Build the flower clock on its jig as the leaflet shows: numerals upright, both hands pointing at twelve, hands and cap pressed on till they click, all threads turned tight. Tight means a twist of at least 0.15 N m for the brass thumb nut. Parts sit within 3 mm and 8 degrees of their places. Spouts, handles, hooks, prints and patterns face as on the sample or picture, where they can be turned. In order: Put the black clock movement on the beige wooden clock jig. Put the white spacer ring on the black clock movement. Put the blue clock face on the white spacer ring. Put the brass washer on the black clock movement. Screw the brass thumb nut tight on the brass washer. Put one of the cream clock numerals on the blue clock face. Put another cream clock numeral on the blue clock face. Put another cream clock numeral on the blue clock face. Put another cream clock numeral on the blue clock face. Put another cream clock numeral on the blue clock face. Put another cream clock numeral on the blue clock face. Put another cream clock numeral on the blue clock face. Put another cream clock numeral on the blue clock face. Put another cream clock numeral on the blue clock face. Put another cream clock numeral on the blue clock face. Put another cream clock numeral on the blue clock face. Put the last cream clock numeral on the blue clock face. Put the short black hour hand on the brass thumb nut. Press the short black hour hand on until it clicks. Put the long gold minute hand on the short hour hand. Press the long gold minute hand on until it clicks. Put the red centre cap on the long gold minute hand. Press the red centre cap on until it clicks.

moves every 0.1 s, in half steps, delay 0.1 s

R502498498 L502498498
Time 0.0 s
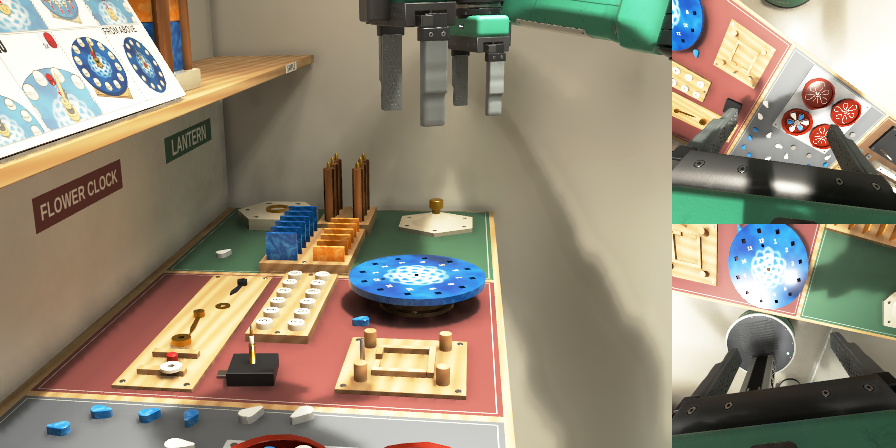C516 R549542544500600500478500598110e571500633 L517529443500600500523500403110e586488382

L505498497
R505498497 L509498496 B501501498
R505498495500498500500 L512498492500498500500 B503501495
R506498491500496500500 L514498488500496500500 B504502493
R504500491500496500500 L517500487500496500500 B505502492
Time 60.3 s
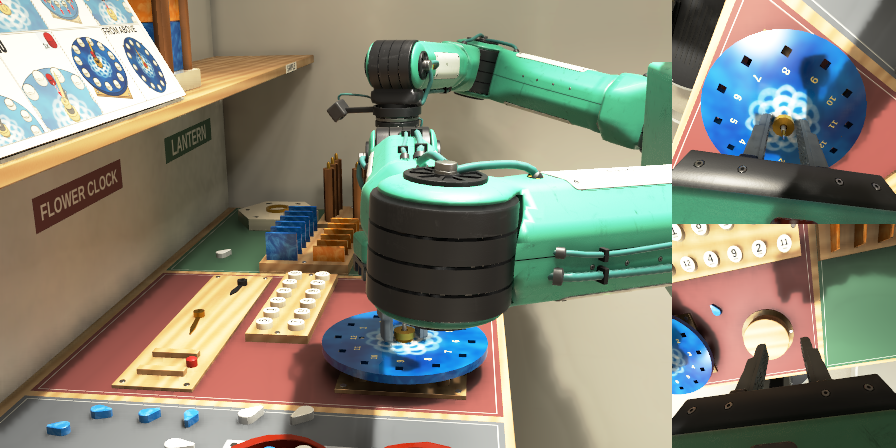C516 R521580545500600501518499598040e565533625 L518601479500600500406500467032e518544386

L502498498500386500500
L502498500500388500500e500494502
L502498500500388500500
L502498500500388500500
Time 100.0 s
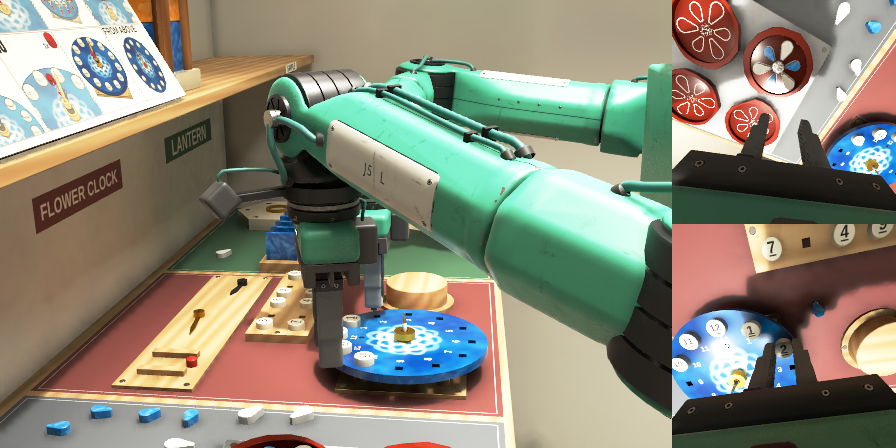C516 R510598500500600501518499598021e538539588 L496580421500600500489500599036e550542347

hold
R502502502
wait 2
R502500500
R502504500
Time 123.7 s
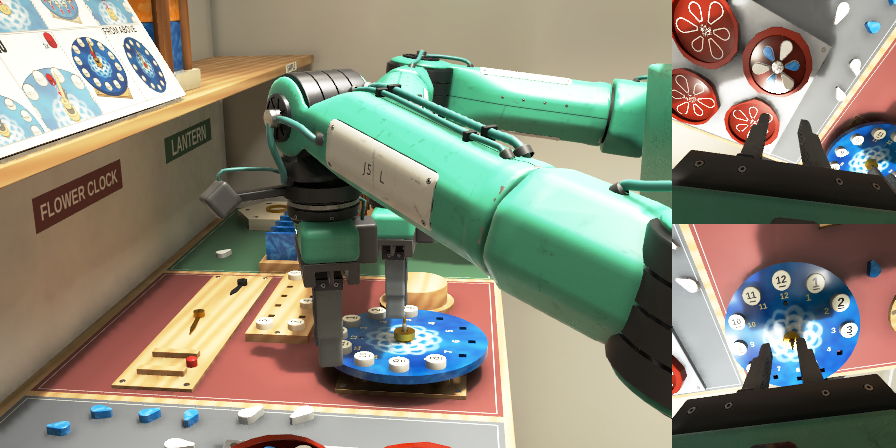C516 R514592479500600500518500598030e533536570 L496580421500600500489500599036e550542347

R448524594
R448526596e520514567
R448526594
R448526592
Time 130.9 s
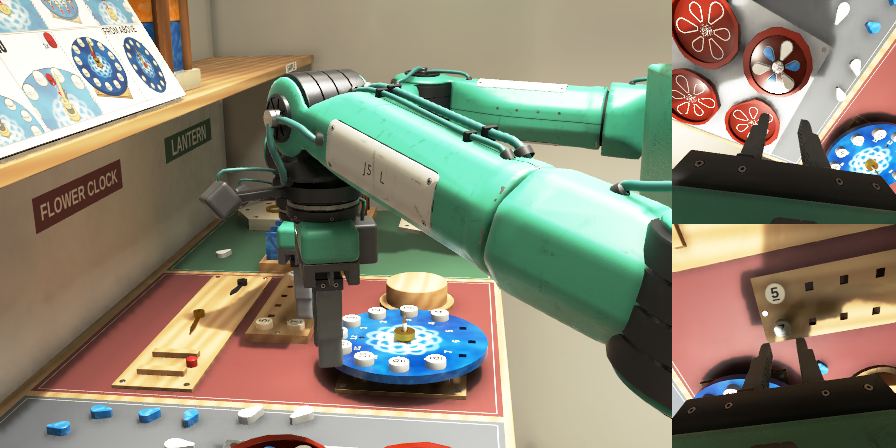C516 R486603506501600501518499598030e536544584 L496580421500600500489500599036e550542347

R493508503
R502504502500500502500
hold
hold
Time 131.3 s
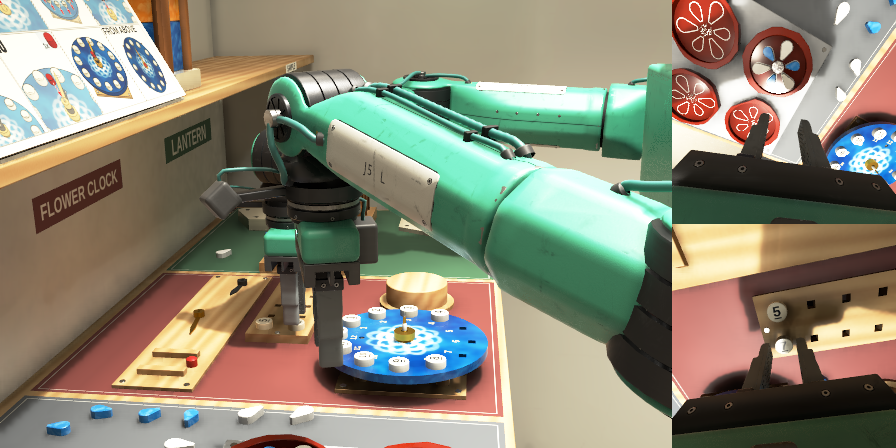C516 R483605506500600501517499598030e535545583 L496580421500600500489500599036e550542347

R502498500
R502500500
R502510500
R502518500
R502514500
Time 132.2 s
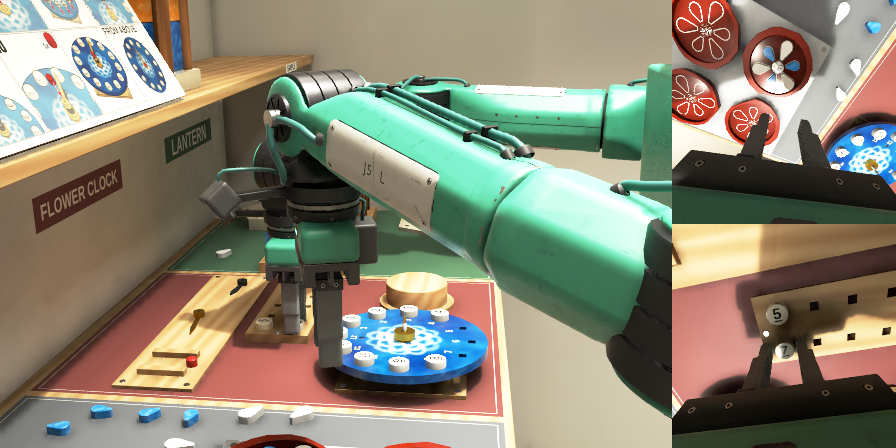C516 R483609506500600501517499598030e535547583 L496580421500600500489500599036e550542347

R502498502
hold
R502494500
R502476500
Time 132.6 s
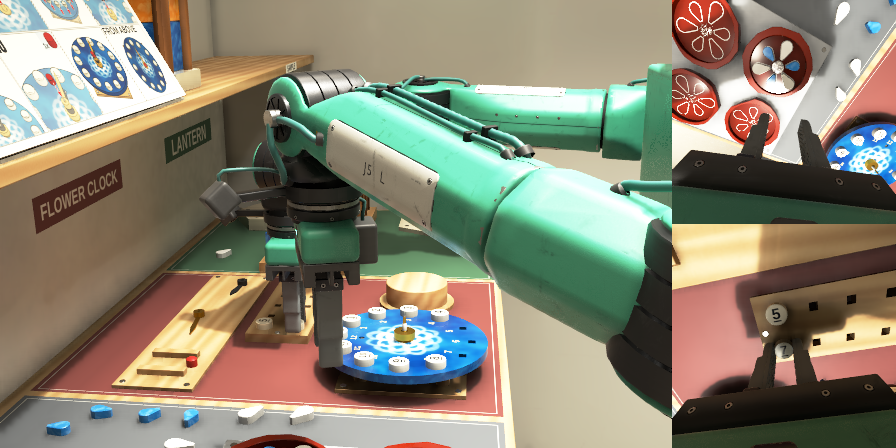C516 R483609506500600501517499598021e535547583 L496580421500600500489500599036e550542347

R504458499
R516458491
R533470478
R554472461
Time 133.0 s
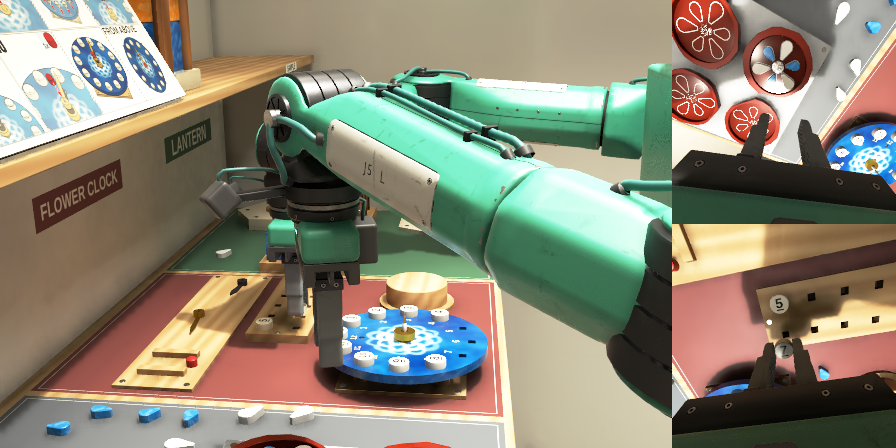C516 R486601505500600501518499598021e535543583 L496580421500600500489500599036e550542347

R571464448
R580462441e495474475
R583466438e494474468
R583468438e494476466
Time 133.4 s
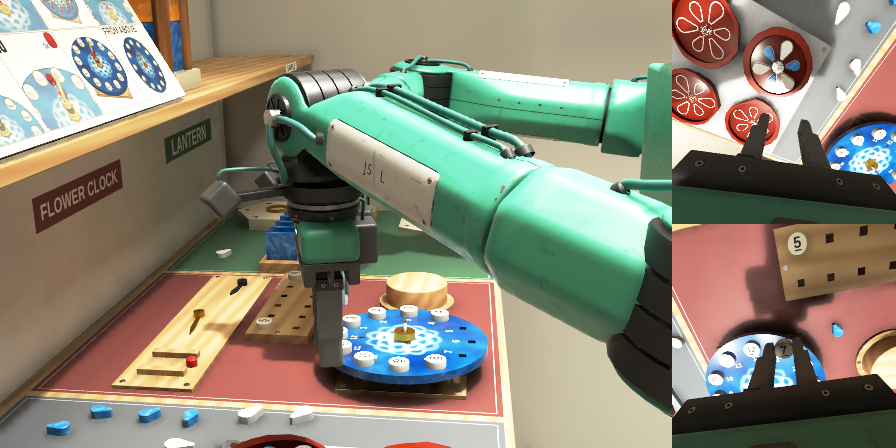C516 R500594493500600501518499598021e535539580 L496580421500600500489500599036e550542347

R585474436
R585484436
R587498437
R582518440
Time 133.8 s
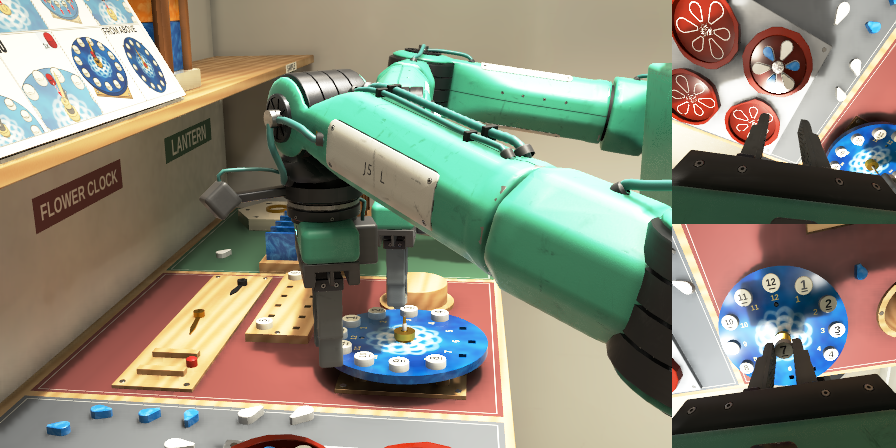C516 R518590479499600501518499598021e533534571 L496580421500600500489500599036e550542347

R575534445
R557536458
R540528471
R521516488
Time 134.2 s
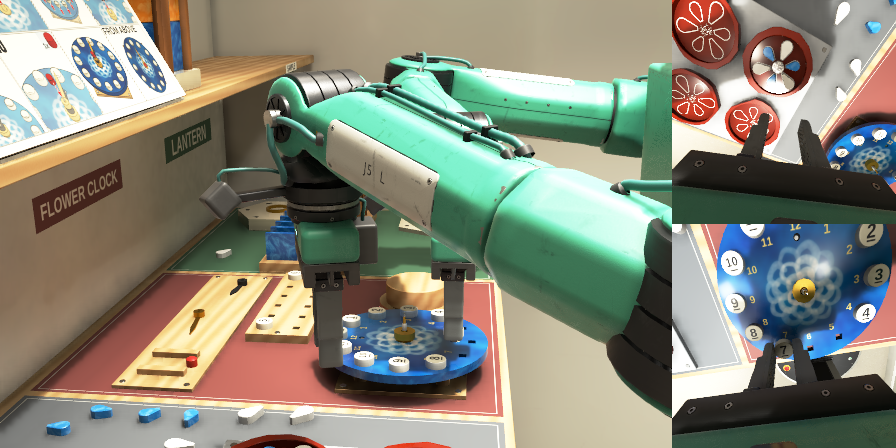C516 R531597467500600501518499598021e531536560 L496580421500600500489500599036e550542347

R509508498
R502504502
hold
hold
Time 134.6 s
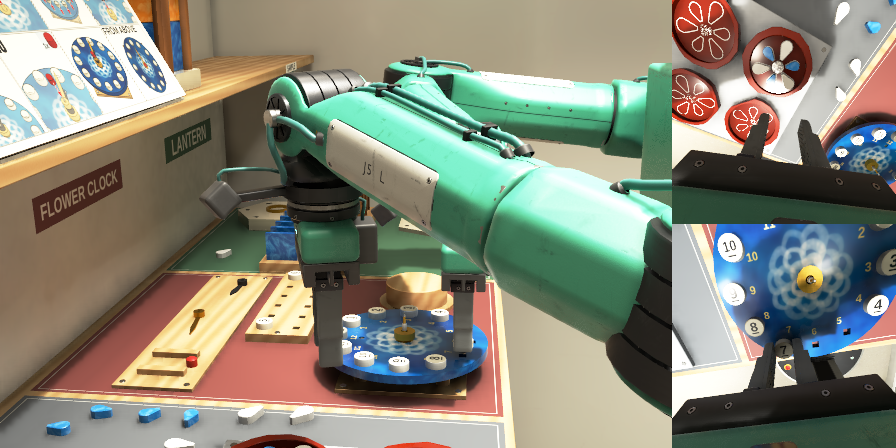C516 R533599466500600500517500598021e531538559 L496580421500600500489500599036e550542347

hold
R502500500
R502504500
R502508502
R502510502
R502510502
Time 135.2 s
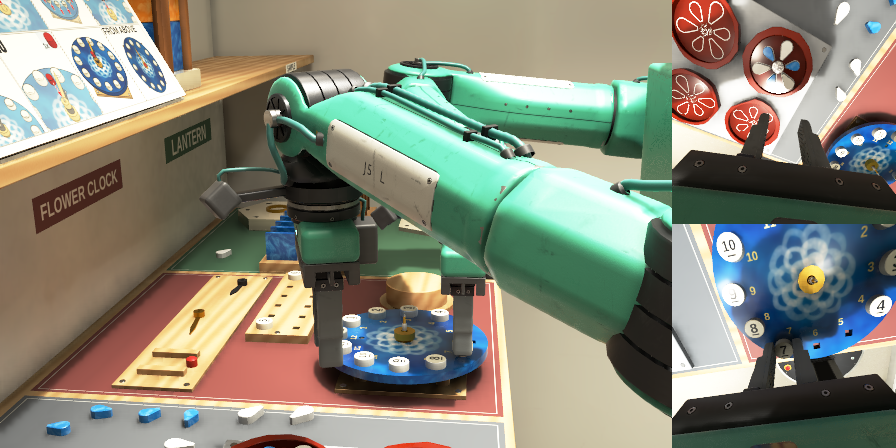C516 R533600466500600500517500598021e531538558 L496580421500600500489500599036e550542347

R502512500
R502512500
hold
hold
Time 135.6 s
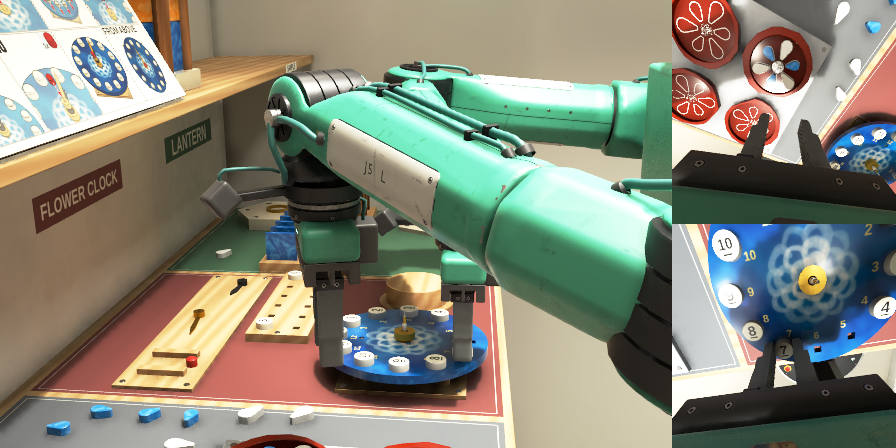C516 R533602466500600501517500598021e531539558 L496580421500600500489500599036e550542347

R502502502
R502498502500500500510
R502498502500500500509
hold
hold
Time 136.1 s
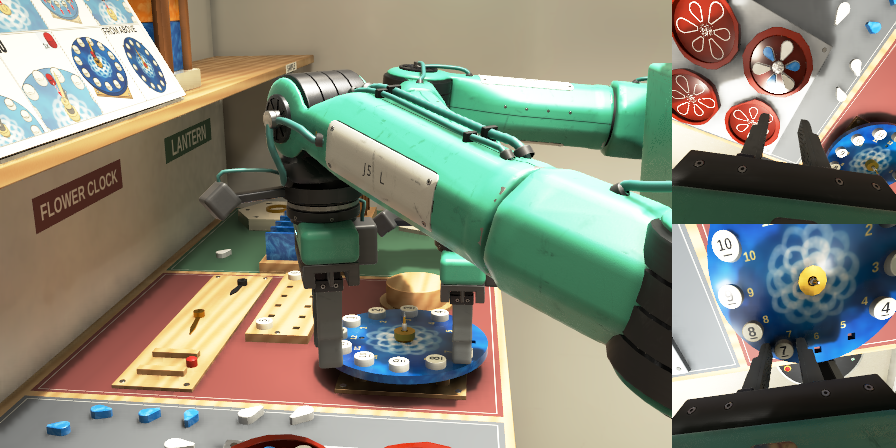C516 R533602466500600501517499598030e531539558 L496580421500600500489500599036e550542347

R502494500
R497480504
R490464510
R464456528
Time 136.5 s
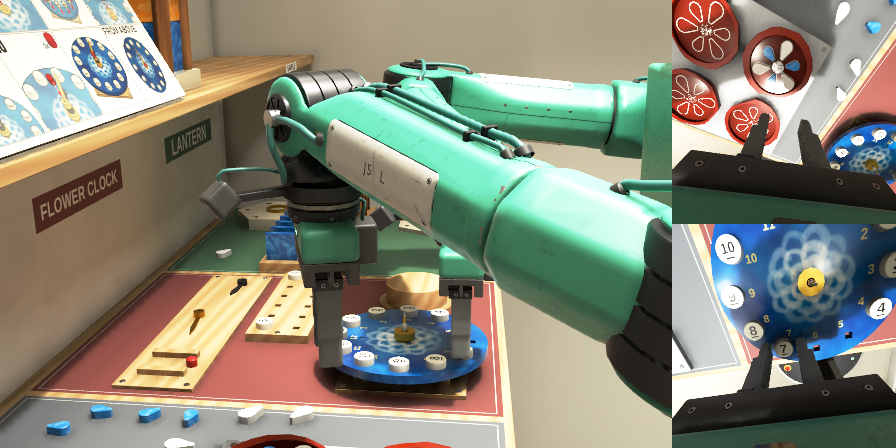C516 R532599467500600501518500598030e531538559 L496580421500600500489500599036e550542347

R437458545
R418468558
R415484562
R413500561
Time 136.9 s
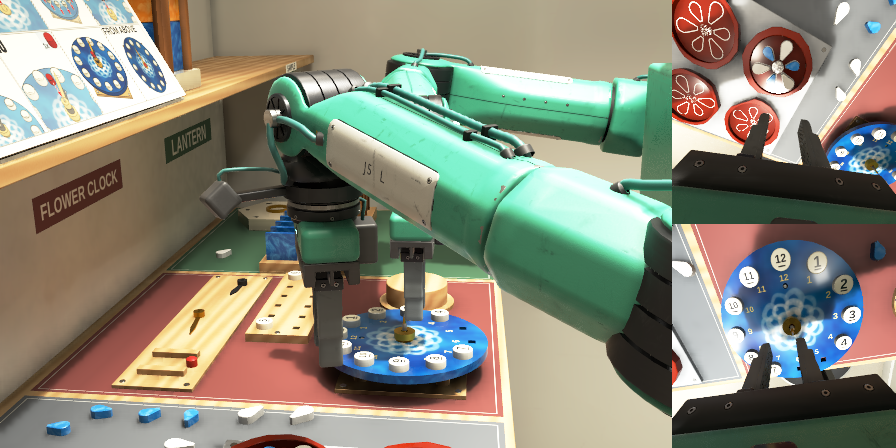C516 R518592477500600500518500598030e532535567 L496580421500600500489500599036e550542347

R414512559
R413522561
R416526560e504516523
R416528560e504516521
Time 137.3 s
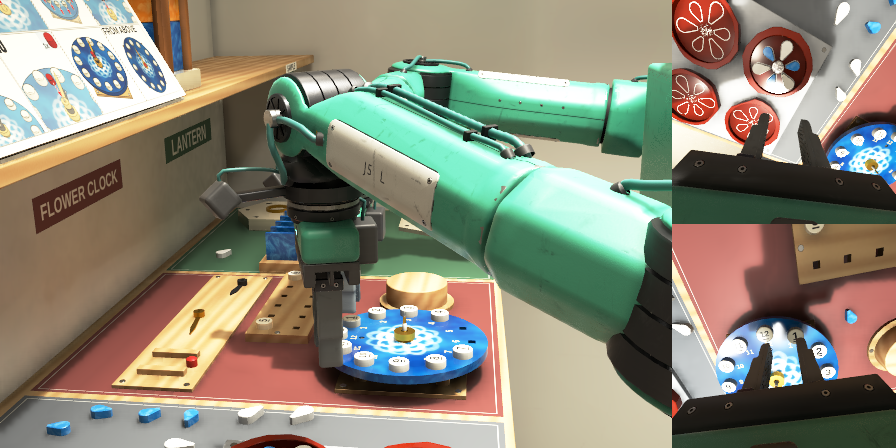C516 R499595490501600501517499598030e533538575 L496580421500600500489500599036e550542347

R416526560
R416528560
R420526557500500502500
R439518544
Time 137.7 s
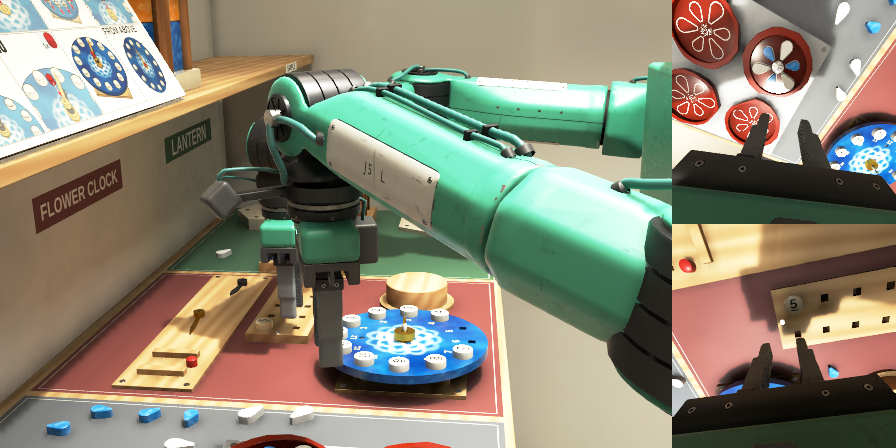C516 R480602503501600501517499598030e534542578 L496580421500600500489500599036e550542347

R458512529
R479510514
R495508505
hold
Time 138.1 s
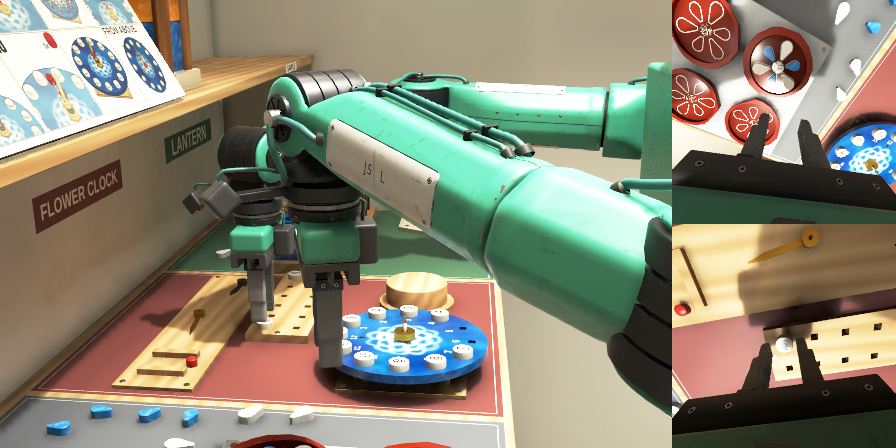C516 R473605508500600501517499598030e534545578 L496580421500600500489500599036e550542347

hold
hold
R504510501
R504520501
R504516501
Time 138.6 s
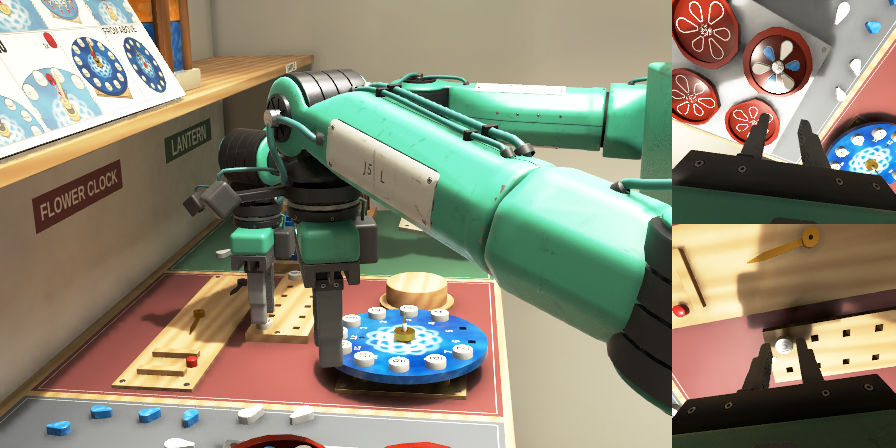C516 R473606508500600501517499598030e534546578 L496580421500600500489500599036e550542347

hold
hold
R502498502500500500470
R502498502
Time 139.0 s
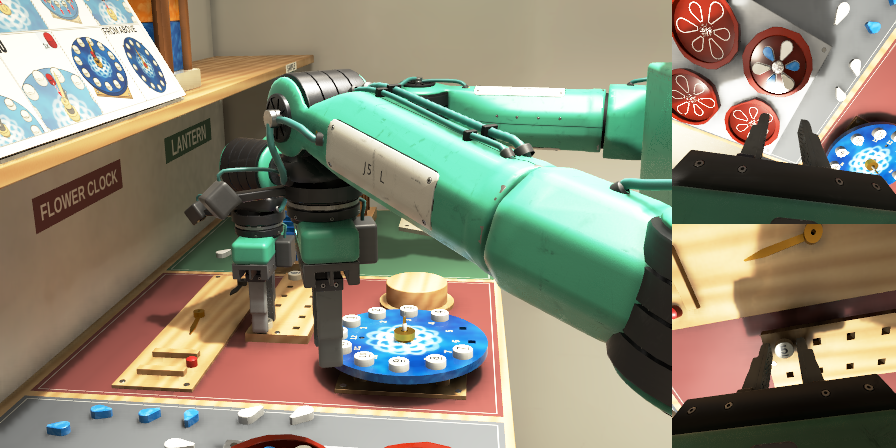C516 R473608508500600501517499598030e534547578 L496580421500600500489500599036e550542347

hold
hold
R504494501
R504476501
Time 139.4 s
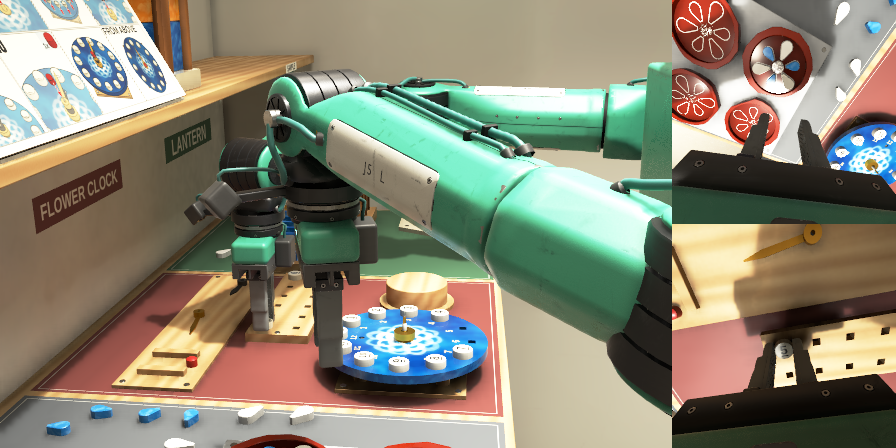C516 R473608508500600501517499598021e534547578 L496580421500600500489500599036e550542347

R506458501
R521462496
R541476489
R566482482
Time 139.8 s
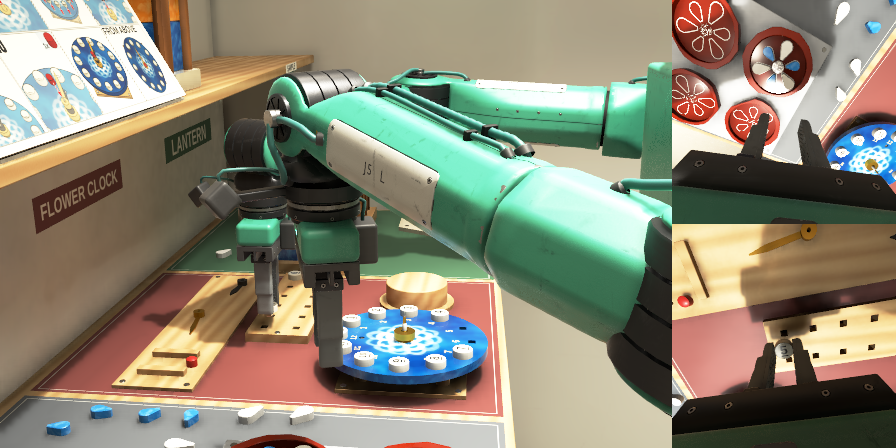C516 R476602507500600501517499598021e534544579 L496580421500600500489500599036e550542347

R588478474
R601476468
R603476468
R603486468e503486505
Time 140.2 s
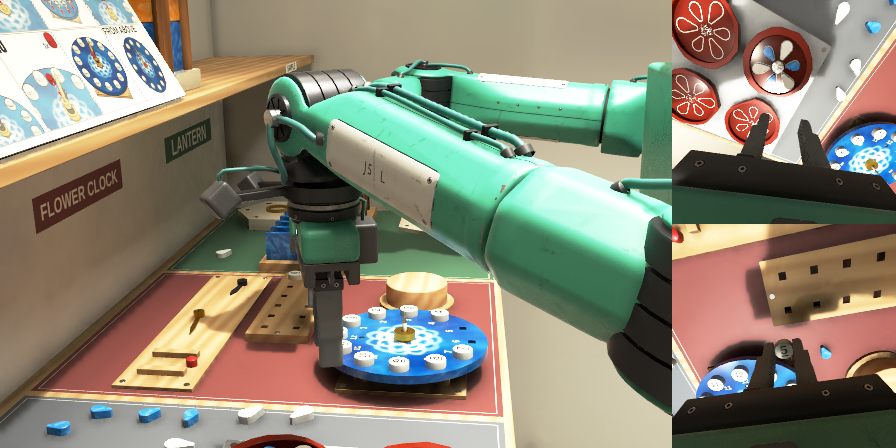C516 R494598501499600501517499598021e536541583 L496580421500600500489500599036e550542347

R604494466e501486496
R606498467
R605498469
R605498469
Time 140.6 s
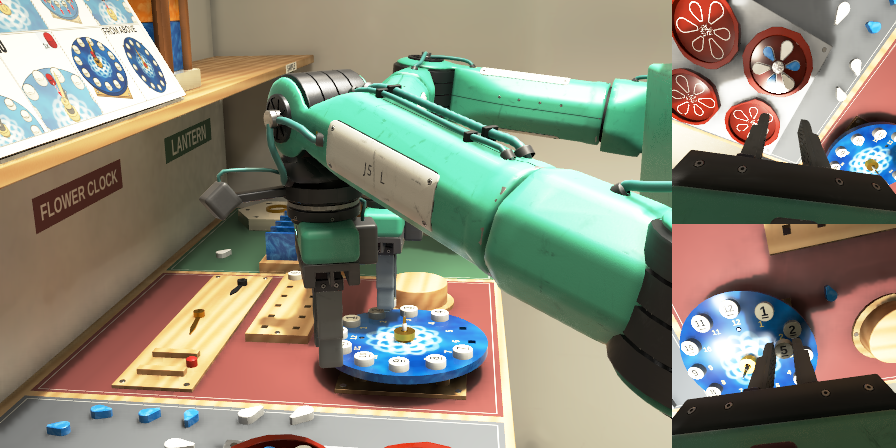C516 R516596493499600501518499598021e536537584 L496580421500600500489500599036e550542347

R597500469
R578506476
R552508483
R528510493
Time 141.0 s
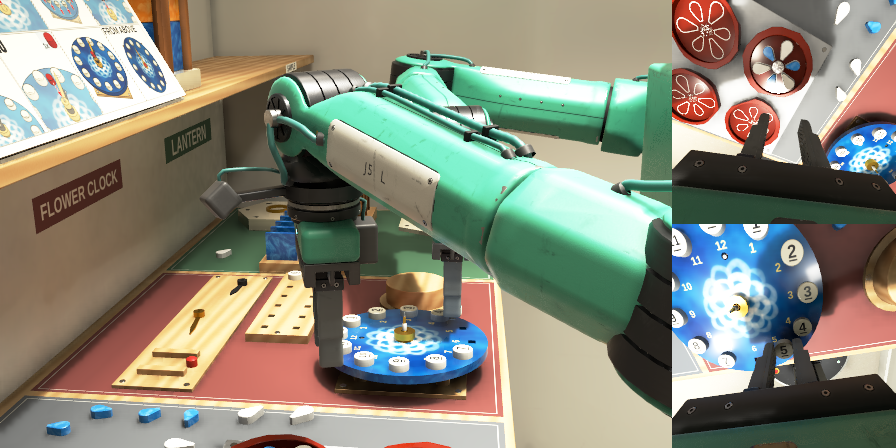C516 R534597487499600501517499598021e535537580 L496580421500600500489500599036e550542347

R510508500
hold
hold
hold
R500502500
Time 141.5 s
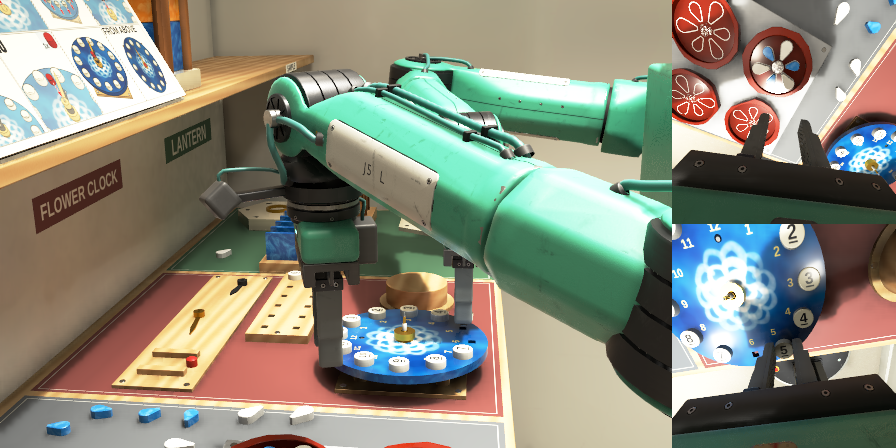C516 R537599486500600500518500598021e535538579 L496580421500600500489500599036e550542347

R500504500
R500508500
R502508502
R502508502
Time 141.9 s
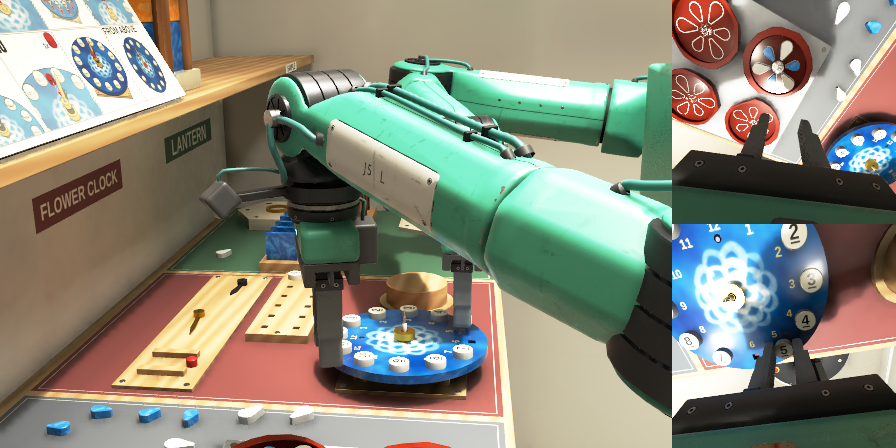C516 R536600486500600500517500598021e534538578 L496580421500600500489500599036e550542347

R502510502
R502510500
R502512500
hold
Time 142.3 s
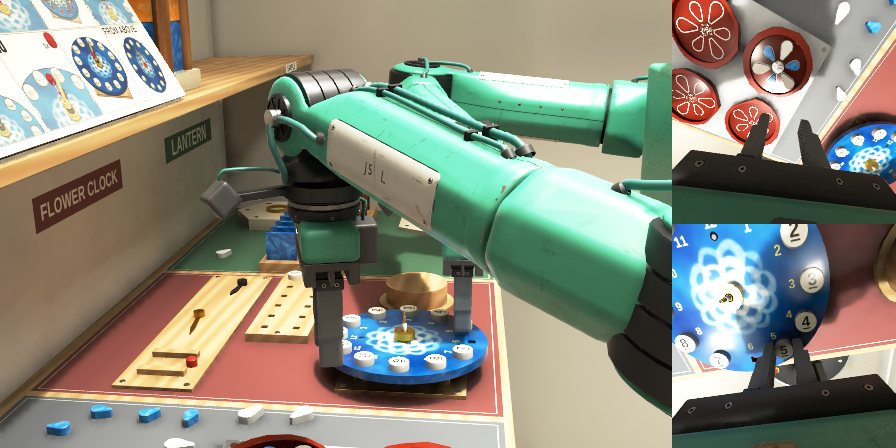C516 R536602486500600500517500598021e534539578 L496580421500600500489500599036e550542347

R502508502
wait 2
R502502500
R502500500500500500510
R502498500500500500509
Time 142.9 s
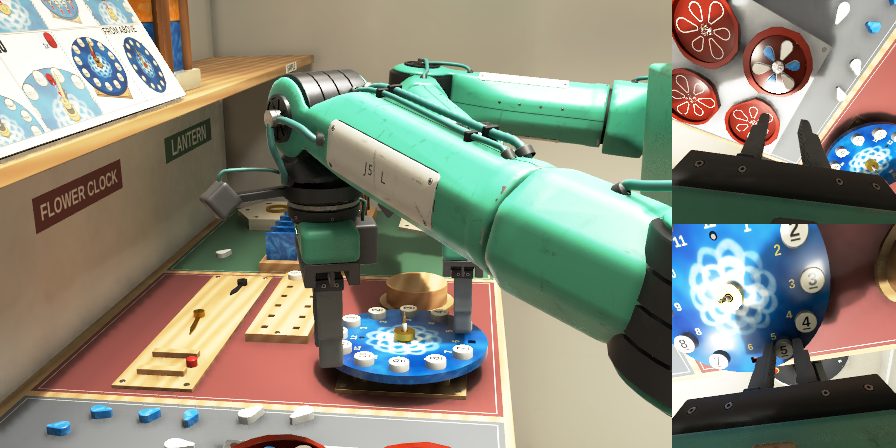C516 R536602486500600501517499598025e534540578 L496580421500600500489500599036e550542347

R502494502
R499482508
R489474518
R467480545
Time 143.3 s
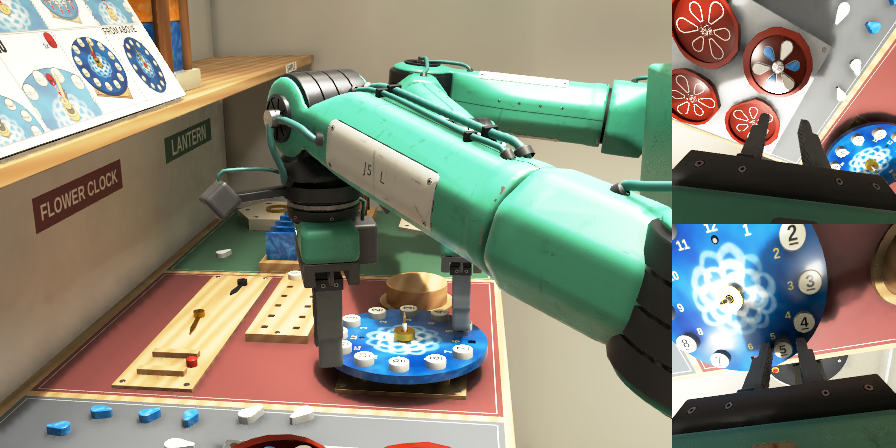C516 R536600487500600501517499598030e534539579 L496580421500600500489500599036e550542347

R446492571
R435498586e529502574
R433500589e532500571
R435502586
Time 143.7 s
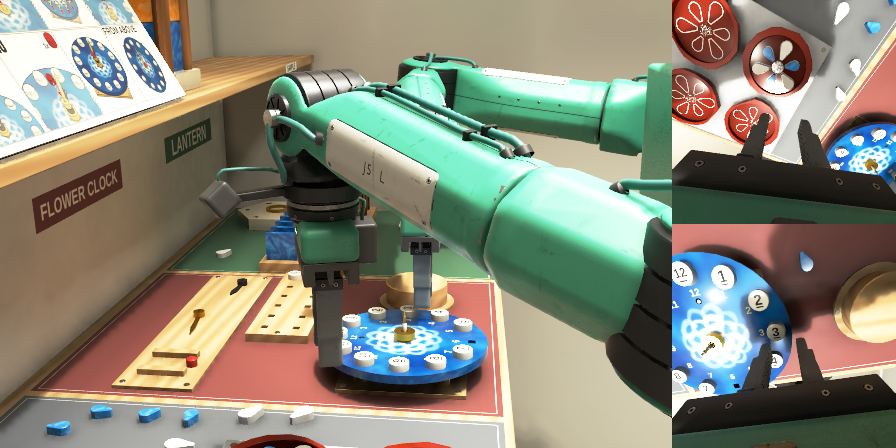C516 R526598500500600500518500598030e539538591 L496580421500600500489500599036e550542347

R435506588
R433508587
R433508589
R433510589
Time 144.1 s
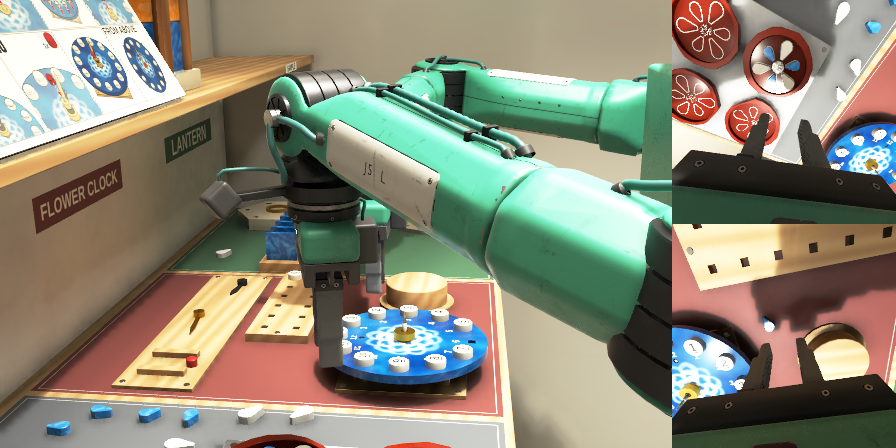C516 R509600521500600500517499598030e546540604 L496580421500600500489500599036e550542347

R435510586
R433510587
R435508588
R435508586e513502517
